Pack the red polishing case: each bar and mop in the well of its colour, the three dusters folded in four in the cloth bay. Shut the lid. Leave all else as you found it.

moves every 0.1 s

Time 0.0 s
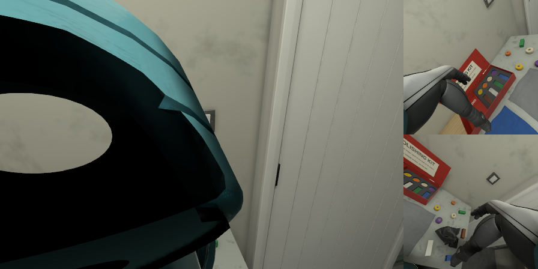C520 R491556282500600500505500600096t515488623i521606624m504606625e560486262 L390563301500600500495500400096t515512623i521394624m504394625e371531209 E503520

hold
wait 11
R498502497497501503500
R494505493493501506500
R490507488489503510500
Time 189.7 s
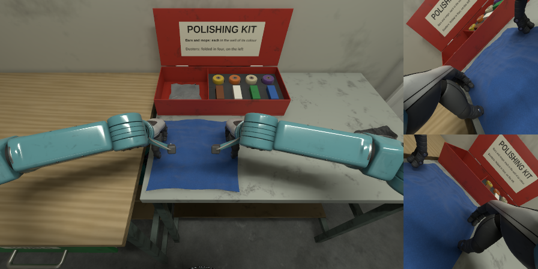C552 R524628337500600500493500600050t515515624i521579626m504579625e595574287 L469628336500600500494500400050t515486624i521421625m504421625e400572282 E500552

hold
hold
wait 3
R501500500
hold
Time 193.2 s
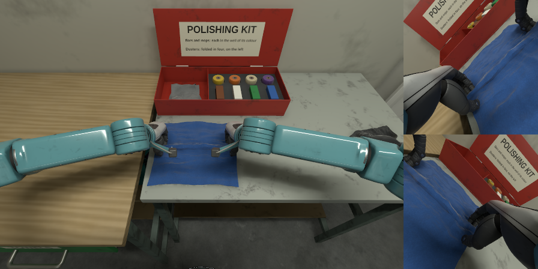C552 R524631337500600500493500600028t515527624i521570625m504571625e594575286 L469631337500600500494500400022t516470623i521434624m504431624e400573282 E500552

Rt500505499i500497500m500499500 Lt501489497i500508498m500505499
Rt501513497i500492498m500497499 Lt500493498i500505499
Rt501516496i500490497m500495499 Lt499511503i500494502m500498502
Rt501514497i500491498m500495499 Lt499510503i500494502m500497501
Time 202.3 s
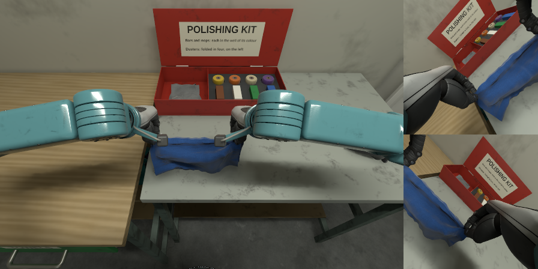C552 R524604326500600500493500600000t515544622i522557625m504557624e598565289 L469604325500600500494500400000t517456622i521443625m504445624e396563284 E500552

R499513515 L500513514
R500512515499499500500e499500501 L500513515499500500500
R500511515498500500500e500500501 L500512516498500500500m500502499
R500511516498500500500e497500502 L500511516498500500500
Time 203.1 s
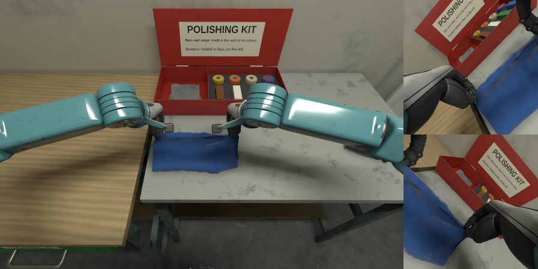C552 R524614338501600495492505600000t515544622i522557625m504557624e594567291 L469614338500600495494495400000t517456622i521443625m504445624e400565286 E500552

R500510516498500500500 L500510516
R500511516498500500500 L500510516498500500500
R500510517498500500500 L500510516498500500500
R500510517498500500500 L500510517498500500500
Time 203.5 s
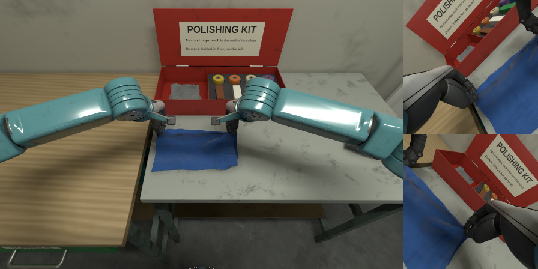C552 R524618345501600492492508599000t515544622i522557624m504557624e591568292 L469618345500600492494492401000t517456622i521443625m504445624e403566288 E500552

R500510516498500500500 L500511516498500500500
R500511516498500500500 L500511516497500500500
R500511516497500500500 L500511516497500500500e510499506
R500511516497500500500 L500511516497500500500e511498507
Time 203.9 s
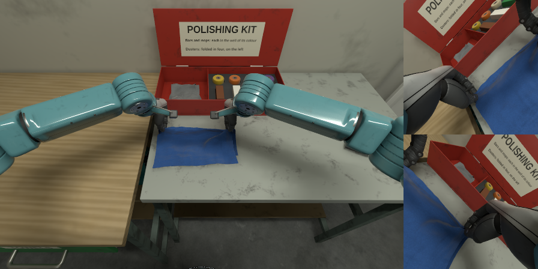C552 R523623352501599488492512599000t515544622i522557624m504557624e587568293 L469623351500599488494488401000t517456622i521443625m504445624e408567290 E500552

R500510517497500500500 L500511516498500500500
R500510516497500500500 L500510516497500500500
R500509515498500500500 L500509515
R500507511 L500507511498500500500
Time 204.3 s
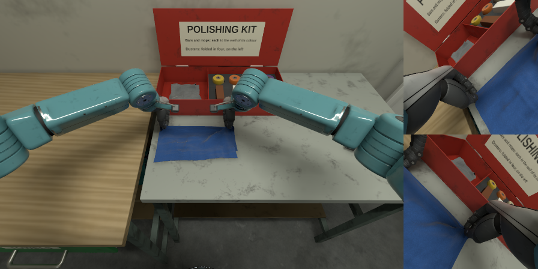C552 R524627358501599484492516598000t515544622i522557624m504557624e582569295 L469627358499599484494484402000t517456622i521443625m504445624e413567293 E500552

R500504507499500500500 L500504507
R500502503 L500501504
hold
L500500500
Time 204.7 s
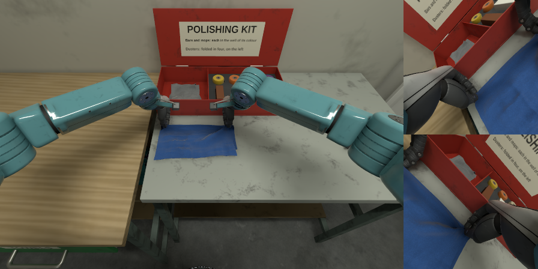C552 R523628360501598483492517598000t515544622i521557624m504557624e580569296 L469628360499598483494483402000t517456622i521443625m504445623e415567294 E500552

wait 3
Rt501509496i499492497m500498499 Lt500491496i499509497m500501500
Rt501498500i499500499m500503500 Lt499501500i500501499m500495501
Rt500486502i500508501m500509501 Lt499513501i500492500m500489501
Rt500482502i500511501m500511501 Lt499517502i500489501m500487502
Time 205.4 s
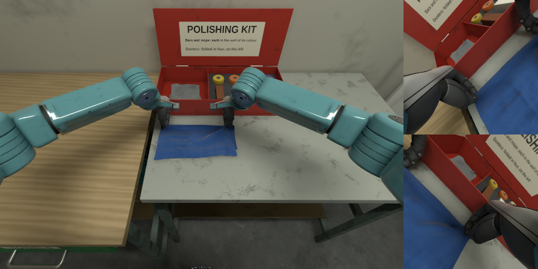C552 R523628360501598483492517598000t515543622i521557624m504558624e580569296 L469628360499599483494483402000t516457622i521443625m504443624e415567293 E500552

Rt500483502i500511501 Lt499517502i500489501m500491501
Rt500491500i500505500 Lt499509501i500495501
Rt500497500 Lt500503500i500499500
hold
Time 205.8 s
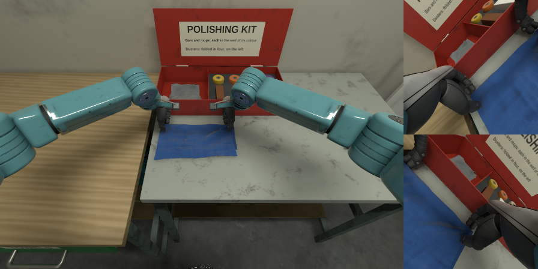C552 R523628360501598483492517598027t515526624i521568625m504568625e580569296 L469628360499599483494483402027t515474624i521432626m504432625e415567293 E500552

hold
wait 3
R500498500501500500500 L500498500501500500500
R500495500502500500500 L500495500502500500500
R500490500504500500500e507494500 L500490499504500500500
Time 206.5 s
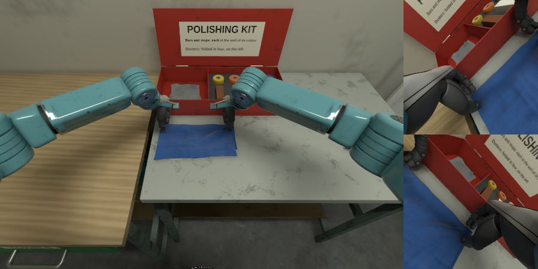C552 R523627360501599485492515598027t515526624i521568625m504568625e580568296 L469626360499599485494485401026t515474624i521432626m504432625e414567293 E500552

R501486500506501500500 L500486499506500500500
R501484499507500500500 L500484499507500500500
R500483498506500500500 L500484499506500500500
R500483498505500500500 L500483498505500500500
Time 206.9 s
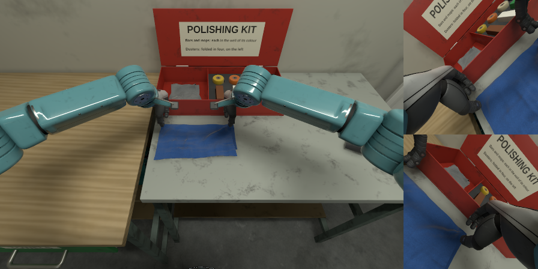C552 R524620360501600494493506600027t515526624i521568625m504568625e584566295 L469620360499600494494494400026t515474624i521432626m504432625e411566292 E500552

R500483498504500501500 L500483498504500500500
R500483498503500501500 L500483498503500500500
R501483498502500500500 L500484498502500500500
R500484497502500500500 L500484497502500500500
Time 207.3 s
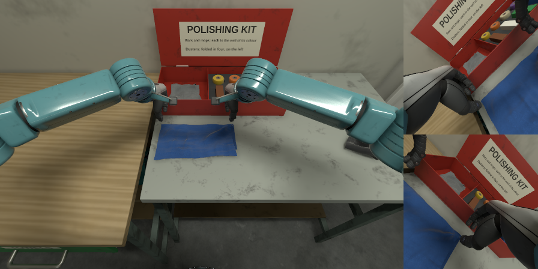C552 R524613359500600498492502600027t515526624i521568625m504568625e587564295 L469613359499600498494498400026t515474624i521432626m504432625e408564292 E500552

R500485497502500500500 L500486497
R500489498 L500489498501500500500
R500493499 L500493499501500500500
R500497500 L500496500
